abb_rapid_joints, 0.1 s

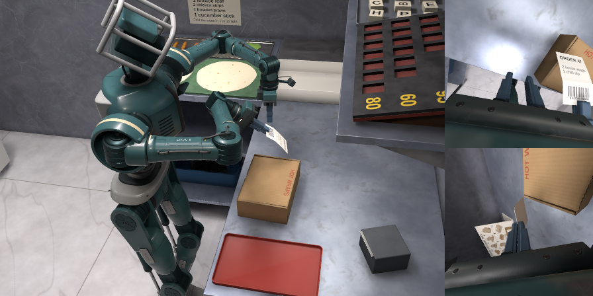R joints 86 -11 -98 103 -147 96 13, 406 164 1084, 78 17 -60, -59 -12 -80, 0. L joints 75 70 -74 116 91 -87 57, 400 288 1052, 2 -14 -99, 20 -97 14, 25. Torso joints 492. Base. Camera 651 -1216 2128, -22 75 -62, 97 24 -6
T_ROB_R: MoveAbsJ [85.9,-11.1,-98.1,103.0,-147.2,96.2,12.7], vmax, fine, tool0;
T_ROB_R: g_MoveTo 0.0;
T_ROB_L: MoveAbsJ [75.0,70.3,-74.3,116.2,90.8,-87.2,56.8], vmax, fine, tool0;
T_ROB_L: g_MoveTo 25.3;
Set_torso [492.4];
Set_base [0.0,0.0,0.0];

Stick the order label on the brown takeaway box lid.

T_ROB_R: MoveAbsJ [85.9,-10.9,-97.9,103.1,-147.2,96.0,12.4], vmax, fine, tool0;
T_ROB_R: g_MoveTo 0.4;
Set_base [0.3,0.1,0.0];
